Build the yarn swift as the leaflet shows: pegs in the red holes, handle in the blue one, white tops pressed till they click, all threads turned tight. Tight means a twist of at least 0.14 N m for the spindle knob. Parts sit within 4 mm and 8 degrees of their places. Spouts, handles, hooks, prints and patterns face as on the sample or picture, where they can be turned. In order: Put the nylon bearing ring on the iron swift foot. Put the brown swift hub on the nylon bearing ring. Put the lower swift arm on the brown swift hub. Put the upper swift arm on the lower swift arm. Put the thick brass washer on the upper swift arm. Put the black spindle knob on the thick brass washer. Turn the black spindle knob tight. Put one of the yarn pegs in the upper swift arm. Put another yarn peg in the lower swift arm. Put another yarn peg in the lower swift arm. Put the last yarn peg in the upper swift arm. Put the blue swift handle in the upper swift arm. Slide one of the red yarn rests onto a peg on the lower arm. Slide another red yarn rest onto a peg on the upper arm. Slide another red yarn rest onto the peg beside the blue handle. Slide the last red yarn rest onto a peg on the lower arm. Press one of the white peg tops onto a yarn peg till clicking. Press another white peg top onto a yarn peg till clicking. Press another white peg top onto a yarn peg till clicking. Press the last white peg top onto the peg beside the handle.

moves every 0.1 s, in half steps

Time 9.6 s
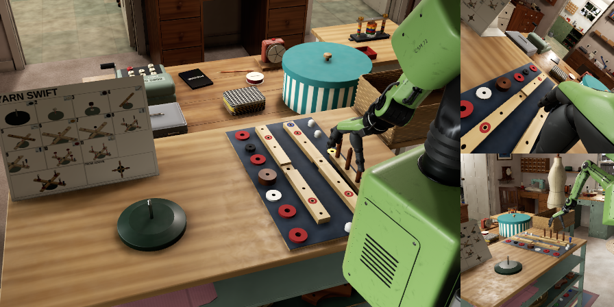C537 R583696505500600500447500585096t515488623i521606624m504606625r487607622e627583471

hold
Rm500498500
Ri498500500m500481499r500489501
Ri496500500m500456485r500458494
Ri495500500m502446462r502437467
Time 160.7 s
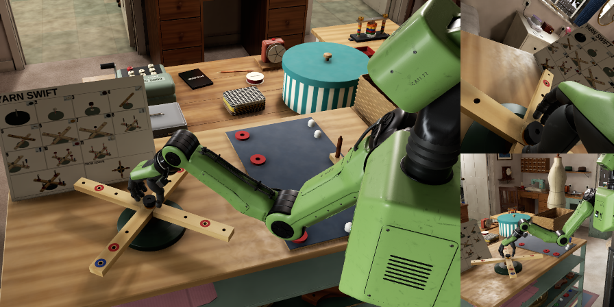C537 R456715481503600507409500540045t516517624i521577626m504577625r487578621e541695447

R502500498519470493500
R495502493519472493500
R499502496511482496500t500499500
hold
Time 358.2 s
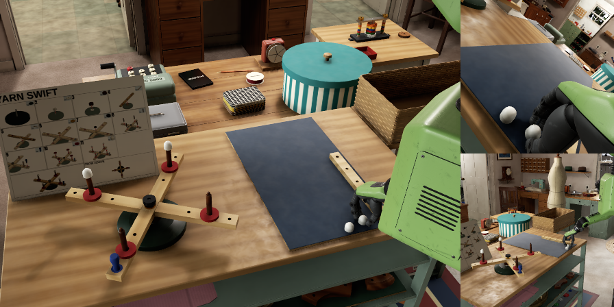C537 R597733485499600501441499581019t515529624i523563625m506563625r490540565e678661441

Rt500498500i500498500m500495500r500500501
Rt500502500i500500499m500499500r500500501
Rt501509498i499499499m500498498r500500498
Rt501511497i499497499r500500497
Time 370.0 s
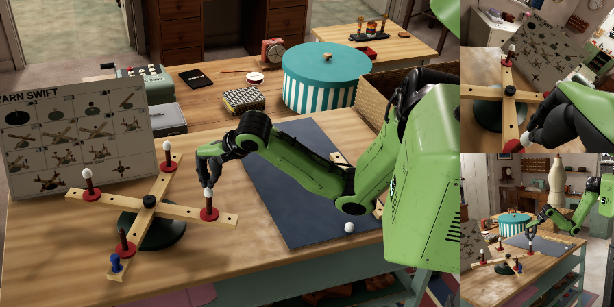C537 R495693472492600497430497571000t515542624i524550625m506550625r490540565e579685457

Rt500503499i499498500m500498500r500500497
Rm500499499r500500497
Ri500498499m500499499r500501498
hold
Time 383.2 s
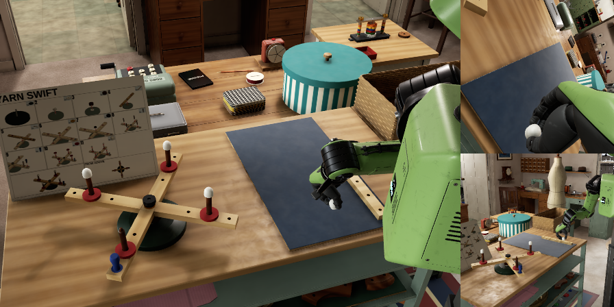C537 R570709474545589504451521585016t515531624i523563625m506561625r490543556e633666472

R428488479491478509500t500512497m500494498
R420484478491492519500
R432484482492508525500
R449488486494520525500i500494498
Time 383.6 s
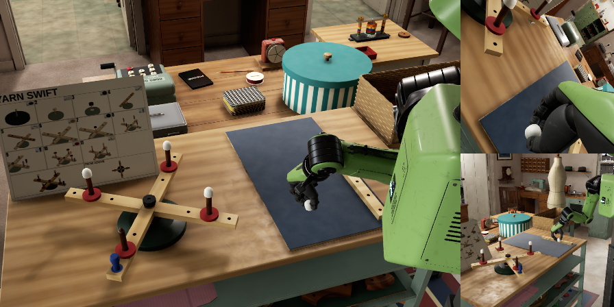C537 R554706470532595500446518582016t515531624i523563625m507561625r490543556e623675467

R463490491495526523500t500513496
R469492493495526523500m499493497
R461490490495512521500
R445488486495496519500
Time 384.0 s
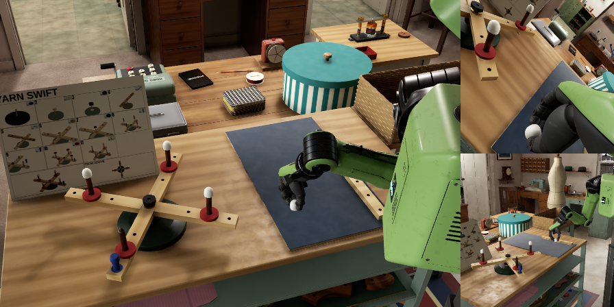C537 R545704467515599492454514588015t515531624i524562625m506561625r490543556e618678464

R424486481493486517500
R406484476492480515500
R397482473492476513500
R397480473493474509500
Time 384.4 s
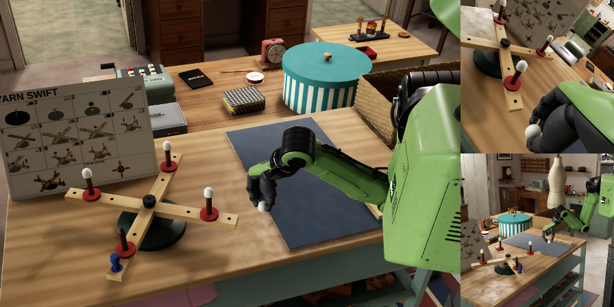C537 R525700462507599488440513579015t515531624i524562625m506561625r490543556e603686456

R397480473495474509500
R397482473495474507500
R399482473495472505500
R397482473497472506500
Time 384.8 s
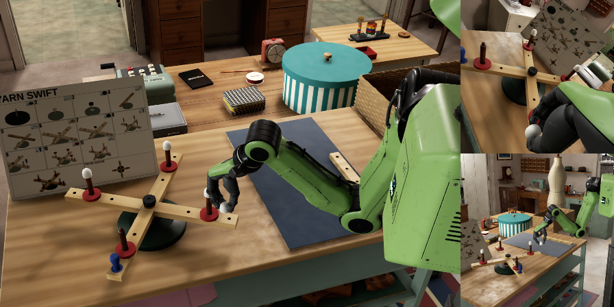C537 R502696456505599486425513564015t515531624i524562625m506561625r490543556e580689447

R397482473499470506500
R397482471499468504500
R397482471501468504500
R397480471503468507500t502514496
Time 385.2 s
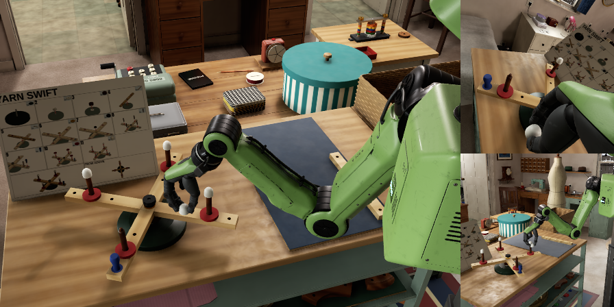C537 R479692450506599487411511544015t515531624i524562625m506561625r490543556e560684439

R399480471505466507500
R401482469507466507500
R403482470509466509500
R409486472511468510500
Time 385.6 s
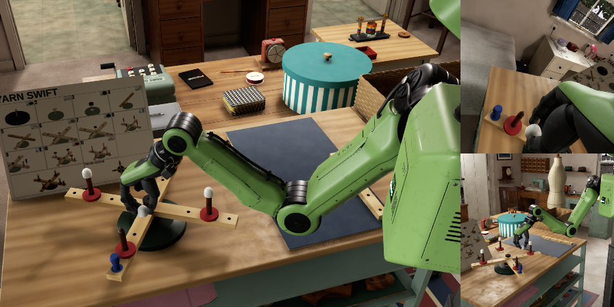C537 R457688444503600495402504520015t516531624i524562625m506561625r490543556e544676434

R427498477511474510500
R448512484507482507500
R475512492503490505500
hold
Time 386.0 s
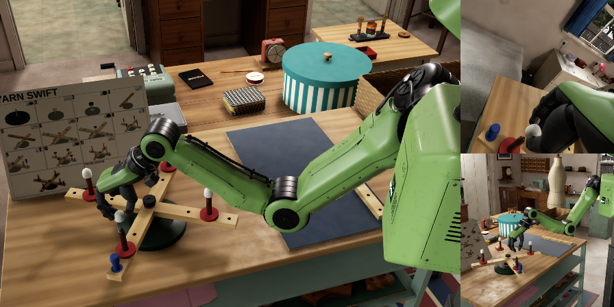C537 R448690441500600500400500509015t516531624i524562625m506561625r490543556e537671431

R502502500500500502500t500511497i499496499m500495498
R500500500t500509497i499497499m500496498
R500504500
R498518500
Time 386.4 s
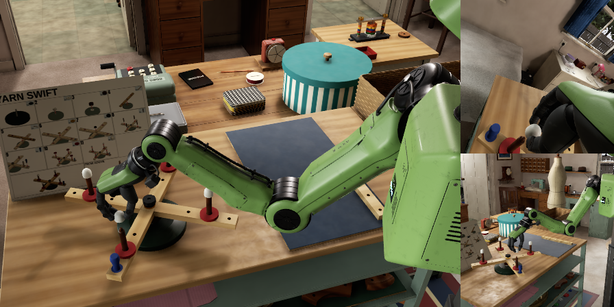C537 R448691441499600500400499509016t516531624i524563625m506561625r490543556e537672431

R498534500
R498534500
R500526500
R500518500
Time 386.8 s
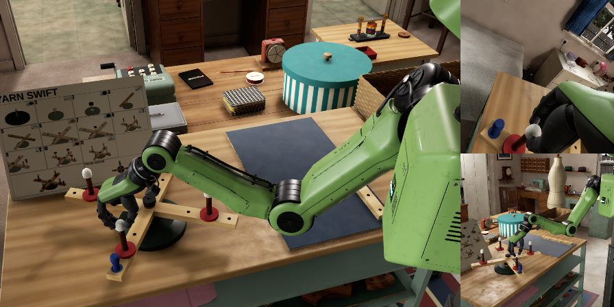C537 R447697441500600500400500509016t516531624i524563625m506561625r490543556e539673431

R500514500
hold
hold
R500500500
hold
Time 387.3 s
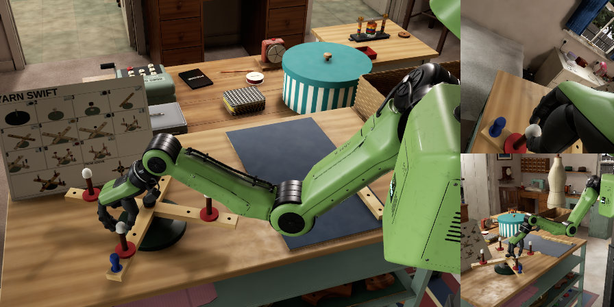C537 R447699441500600500400499509016t516531624i524563625m506561625r490543556e540674431

R504500499t499510497i499495499
R521504497t499511497m500495498
R539508494
R554508492498500498500
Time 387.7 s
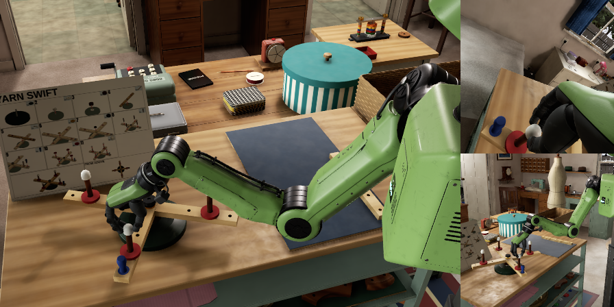C537 R453700440500600500400500509016t515531624i524563625m506561625r490543556e543676430

R561504495500502498500t501511497m500494498
R564502503500504500500t501512497
R565502510500506500500t501513496i499494498m500493498
R562500515500510498500
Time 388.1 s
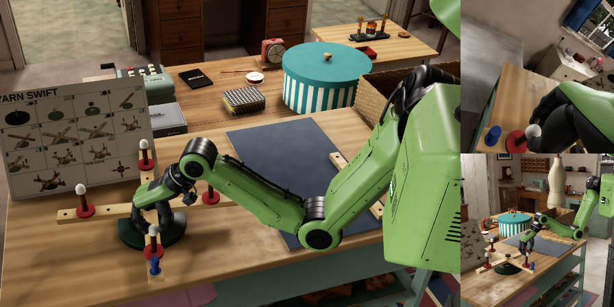C537 R467700441500600500401500513015t515531624i524563625m506561625r490543556e554683429

R558500519500512498500
R553500522500514500500
R552502528500516500500
R553500536500518498500
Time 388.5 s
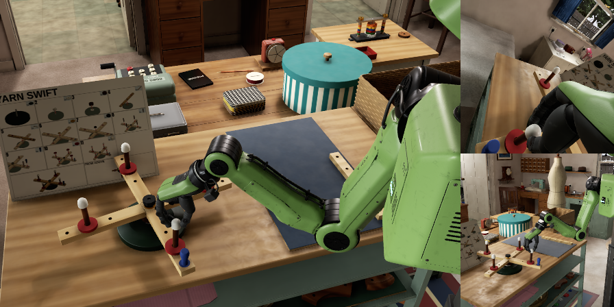C537 R479700447500600500403500524015t515531624i523562625m507561625r490543556e564687432

R552496542500522498500
R550496548500526500500
R547496551500528500500
R539496552500528498500
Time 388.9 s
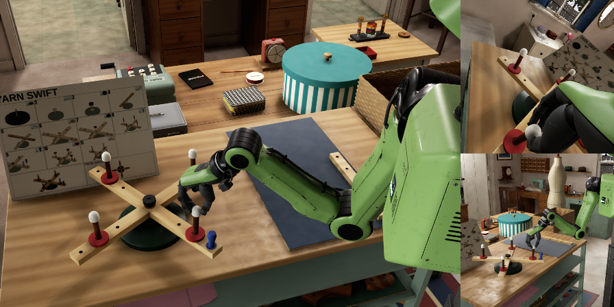C537 R490699457500600500409500542015t515531624i523562625m507561625r490543556e574689441

R531498551500526498500
R525500548500524500500
R520500545500522500500
R516500545500522500500
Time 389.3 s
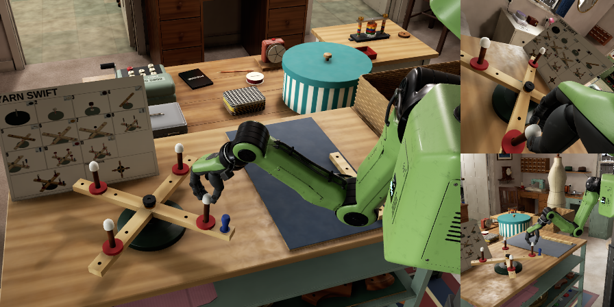C537 R495699467500600500419500558015t515531624i523562625m507561625r490543556e579687451

R513500546500522500500
R511500548500522500500t502514496m499493497
R507500550500522498500
R503500551500524500500
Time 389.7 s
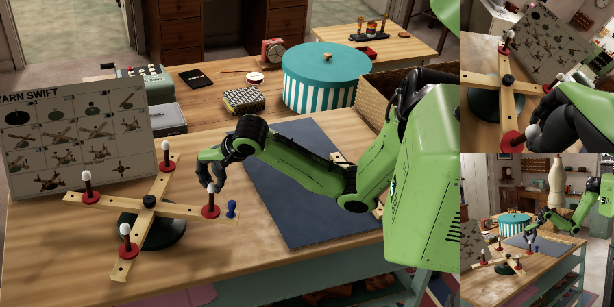C537 R497699476500600500428500570015t515531624i523562625m506561625r490543556e580685458

R501500551500524500500
R498500544500518500500
R496500538500514500500
R495500532500512500500t501509497i499497499m500496498
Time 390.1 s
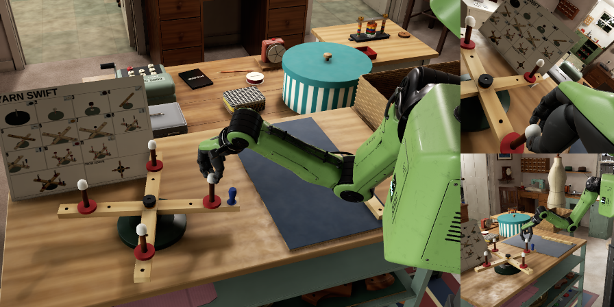C537 R496699487500600500440500580015t515531624i523562625m506560625r490543556e579682464

R493498531500512500500
R491500531500510500500
R492500529500510500500t500509498
R495500518
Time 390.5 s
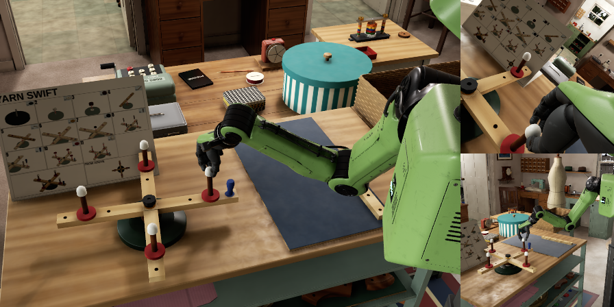C537 R494699493500600499447501585016t516531624i523563625m506560625r490543556e576680467

hold
hold
Rt500510497i500496499m500495498
Rt500511497
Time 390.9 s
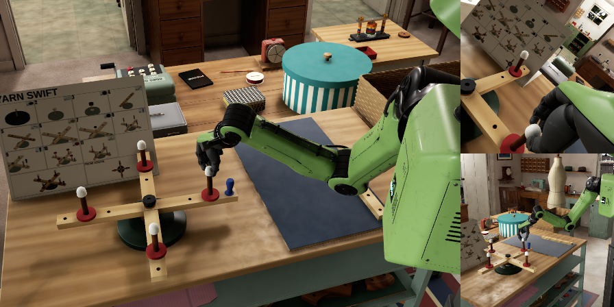C537 R494699493500600499447500585016t516531624i523563625m506560625r490543556e576679467

R500500502
Ri499495499
R497498508500502500500
R494498515500504500500t499511497
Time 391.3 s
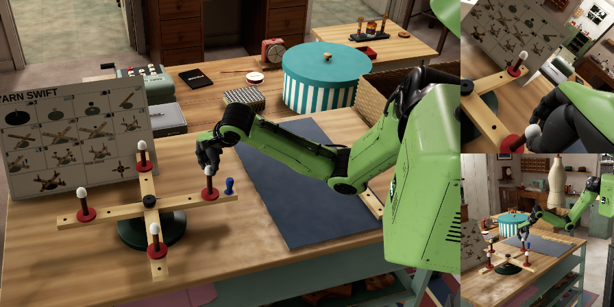C537 R494699494500600500448500585015t515531624i523563625m506561625r490543556e575679468

R496500516500504500500
hold
hold
hold
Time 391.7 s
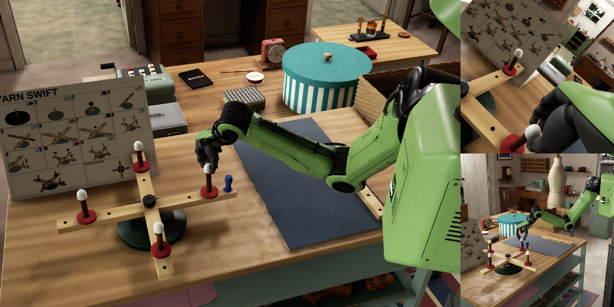C537 R493699495500600500449500586015t515531624i523563625m506561625r490543556e575678468

Rt500512496m500494497
Rt500511497m500495498
Rt500504499i500498499m500498499
R500500500t500499500i500501500m500501500
Rt500498500i500502500m500502500
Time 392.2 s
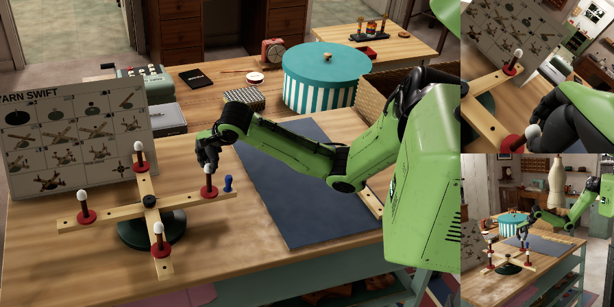C537 R493699495500600500449500586017t515530624i524563625m506561625r490543556e575678468

Rt500498500i500502500m500502500
hold
hold
R500490500500502500500m500502500r500499503
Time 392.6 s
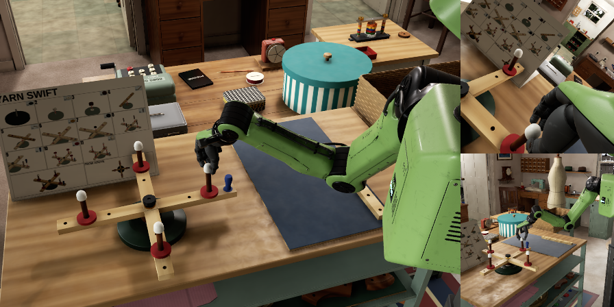C537 R493699495500600500449500586021t515529624i524565625m506563625r490543556e575678468

R500480500t500502500i500498500m501498500r500497510
R500474500500504500500t500505500i500496500m501496500
R500474500500504500500i500496500
R500480500t500504500i500496500m500495500
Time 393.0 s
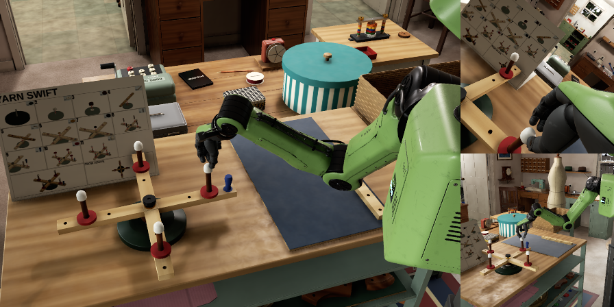C537 R493694495500600500451500587014t515532624i524562625m507560625r490540566e573677469

Rt500504500i500496500m500495500
Ri500496500m500495500
Rt500504500i500495500m500495500
Rt500504500i500495500m500495500
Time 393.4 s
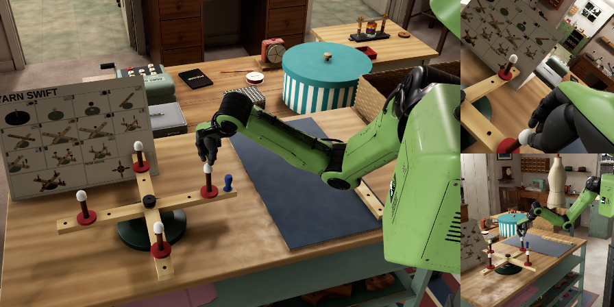C537 R493693495500600500451500587004t515537624i524557625m507554625r490540566e572677470

Rt500504500i500495500
Rt500504500i500495500
Rt500504500
Rt500503499i499498499m499497499
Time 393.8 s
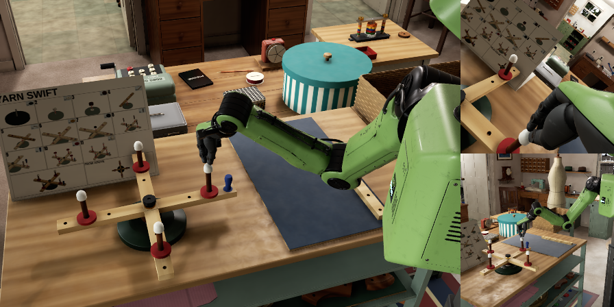C537 R493693496500600500451500587000t515541625i524551626m507551625r490540566e572677470

Rt501508497i499496498m499495498r500500498
Rt500504498i499498499m500497499r500500497
Rm500498499r500500497
R500502500r500500497
R500508500r500501498
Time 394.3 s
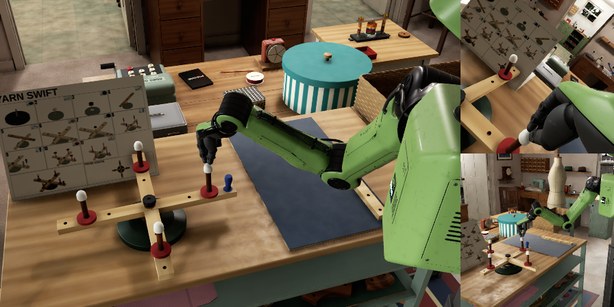C537 R493693496500600500451500587000t515541624i523551625m506550625r490540562e572677470

R500512502500498500500r500501498
R502514502
R506514501
R507512493500498500500
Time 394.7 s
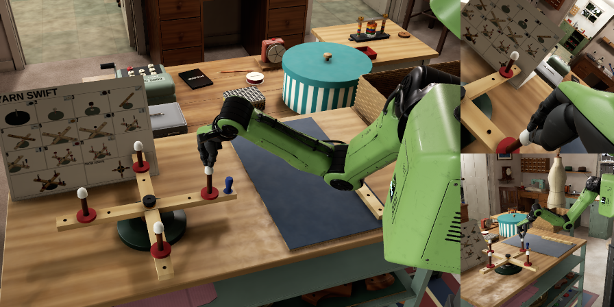C537 R494696496500600500451500587000t515541624i523551625m506550625r490541560e574678469

R506510489500496500500t501507498i500497499m500496499
R505518491500496500500
R503528496500496500500
R502536500
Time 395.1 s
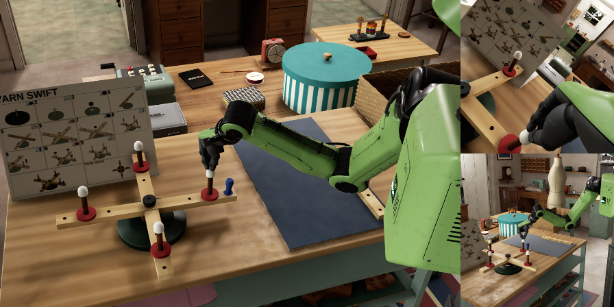C537 R495697494499600501448499585000t515540624i524550625m506548624r490541560e576679468

R502542502498498498500r500500499
hold
hold
hold
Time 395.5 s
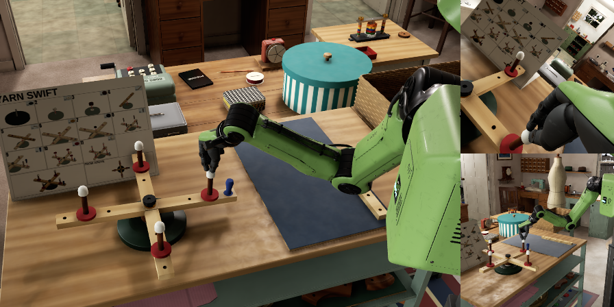C537 R495698493498600501447498585000t515540624i525552626m506545623r490541559e577679468

hold
R503522507
R501508506499504496500
R499502508
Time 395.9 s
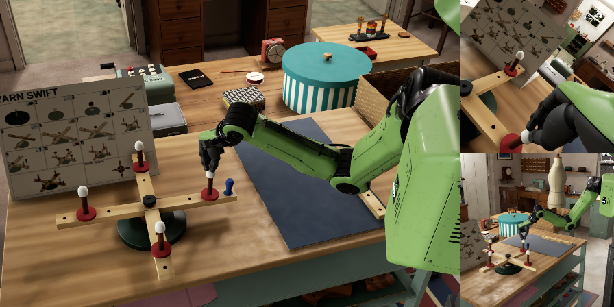C537 R495697494499600501448499585000t515541624i525552626m506546623r490541559e576679468

R499496504498504498500
R498490500
R494486497500500500500
R494480497m499499499
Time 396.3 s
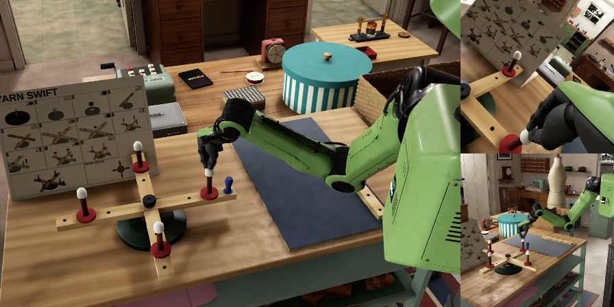C537 R494695494500600500449500586000t516541624i524551625m507548625r490541559e574678469

R496478499t499505499m499500500
R498484500i499498499m500500499
Rt500506498i499497499m500499499r500501499
Rt500507497m500498499r500501498
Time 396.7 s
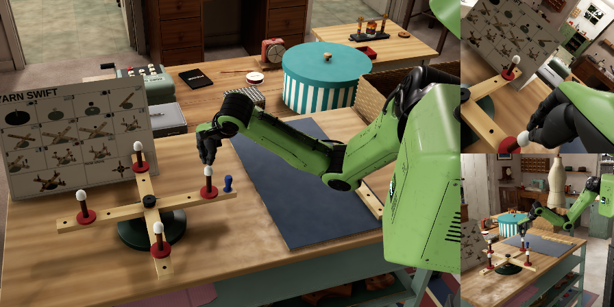C537 R494692494500600500449500586000t516542624i524551625m506549624r490542559e572677469

Rt500508497i499496499m500497499r500501498
R502496498
R511478492504498503500t500498500i500504501m500507501r500499501
R527456482508494503500t499480501i501520501m501518501r500499505
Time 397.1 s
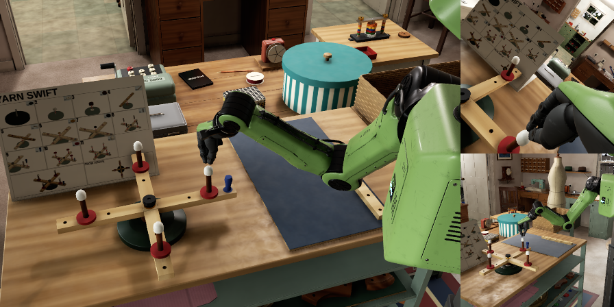C537 R495690493499600501449498586000t516542624i524552626m506550625r490542558e573677469

R545442468515486506500t499469500i501531500m501529501r500497507
R557440458519478509500t499472500i500527499m500528500r500499507
R554450460519478507500i499515499
R545462468516482504500t500494500
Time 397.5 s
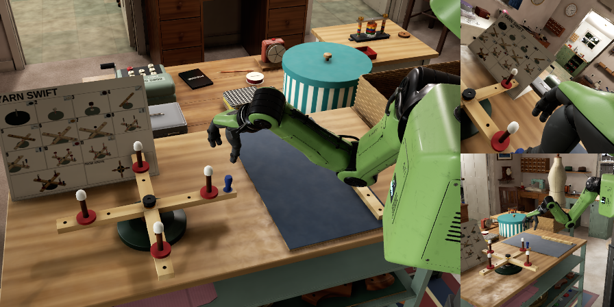C537 R505678486493599513438485577056t515511624i524583626m507582625r490540566e583677473

R523478481
R505494493502498500500
hold
hold
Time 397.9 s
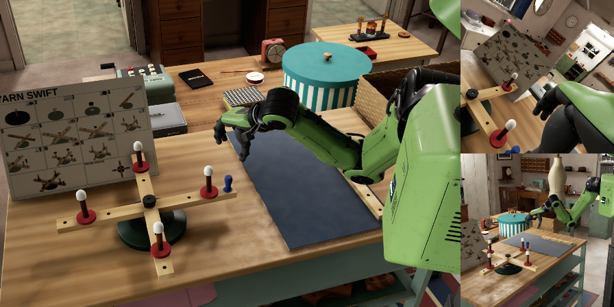C537 R508675484491598517435481574060t515509625i524584626m507584625r490540566e586677474

hold
hold
hold
hold
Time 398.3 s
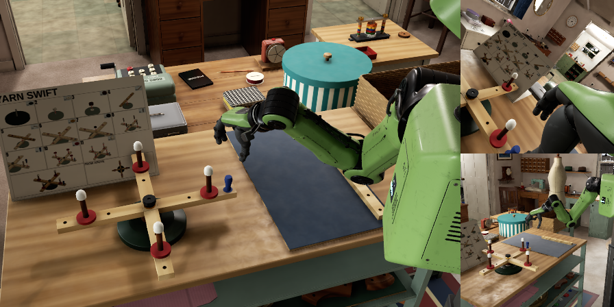C537 R508675484491598517435482574060t515509625i524584626m507584625r490540566e586677474

hold
hold
hold
hold
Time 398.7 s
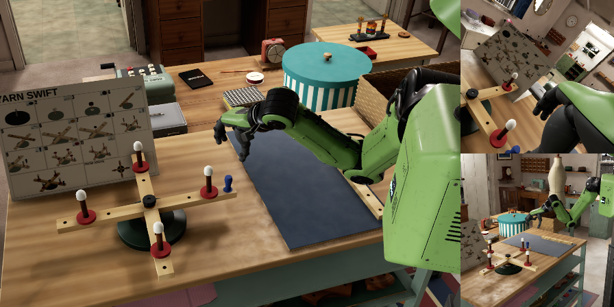C537 R508675484491598517435482574060t515509625i524584626m507584625r490540566e586677474

hold
hold
hold
hold
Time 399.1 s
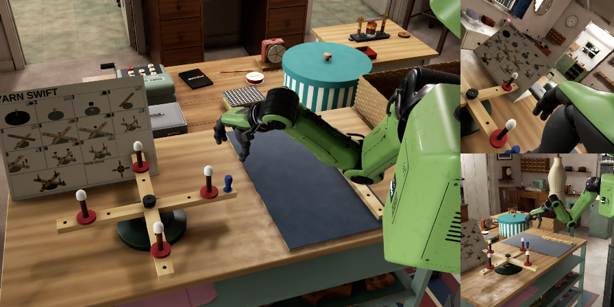C537 R508675484491598516435482574060t515509625i524584626m507584625r490540566e586677474

done
